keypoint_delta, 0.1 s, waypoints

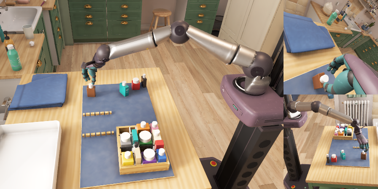R -233 754 1041, 0 100 0, -73 0 68, 31, tips 15 24 124, 24 69 125, 6 70 125, -10 40 66, -21 39 59. Base. Camera 872, 4 63 78, 100 -6 0

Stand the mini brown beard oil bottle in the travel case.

R499522500505499496498499501t500500500i500500500m500500500r500500500l500500501 B501500500
